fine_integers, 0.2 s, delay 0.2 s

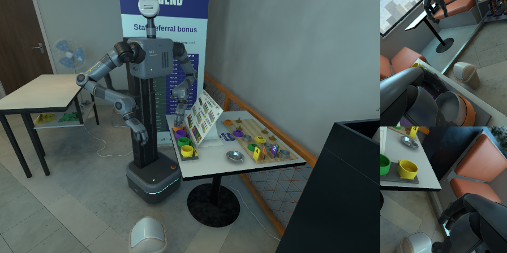R 374 -369 879, -1 -2 -100, 100 9 -1, 34, tips 17 22 123, 26 72 125, 6 72 124, -13 40 67. L 300 15 834, 0 1 -100, -56 83 1, 56, tips 17 -10 124, 27 -83 125, 6 -82 124, -14 -43 56. Base. Camera 1171 -895 1484, -56 68 -48, 75 66 5
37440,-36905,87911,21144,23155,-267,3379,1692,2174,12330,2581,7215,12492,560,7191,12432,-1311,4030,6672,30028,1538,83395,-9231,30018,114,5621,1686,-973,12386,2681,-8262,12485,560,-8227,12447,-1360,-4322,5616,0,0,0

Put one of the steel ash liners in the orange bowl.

37450,-36888,87913,21142,23154,-267,3454,1706,2147,12350,2586,7263,12479,560,7196,12428,-1328,4028,6682,30042,1535,82431,-9231,30015,110,4152,1779,-2126,12343,2635,-7651,12469,560,-7714,12367,-1340,-4332,5618,2,0,-2
